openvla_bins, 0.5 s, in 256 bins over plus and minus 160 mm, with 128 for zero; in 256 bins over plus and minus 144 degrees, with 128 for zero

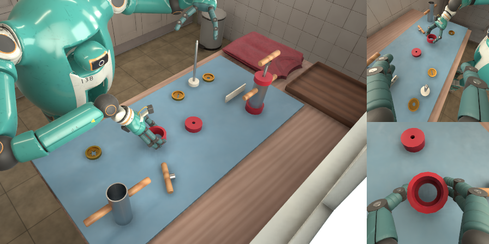R -92 44 1000, 58 40 71, 31 70 -64, 63, tips 0 -42 145, 12 36 146, -12 40 146. L 49 -340 1046, -28 95 -9, -95 -26 18, 126, tips 0 75 145, 12 -74 147, -12 -74 147. Base. Camera 1683, 4 -68 -73

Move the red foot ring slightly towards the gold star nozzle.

127 138 139 128 128 128 98 128 128 128 128 128 128 128 128 128 128 128 128 128 128 128 255 128 128 128 128 128 128 128 128 128 128 128 128
